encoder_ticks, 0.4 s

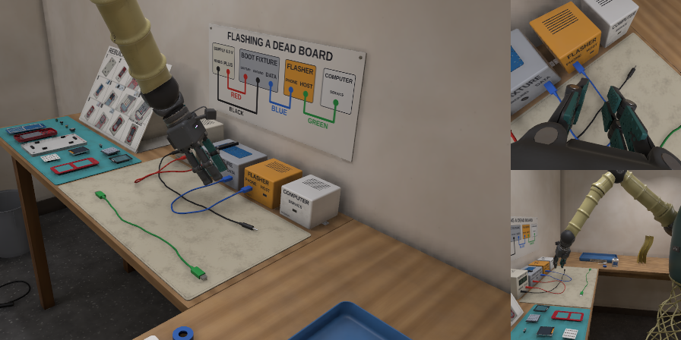R joints 128 0 6 97 110 35 130, 847 -274 900, 28 -45 -85, -91 -41 -8, 35. Torso joints 644. Camera 74 -952 1371, 74 53 -41, 59 -80 4
3506,2053,2120,3149,3301,2451,3528,35,644

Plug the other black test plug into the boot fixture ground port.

3506,2251,2189,3115,3450,2506,3366,35,643
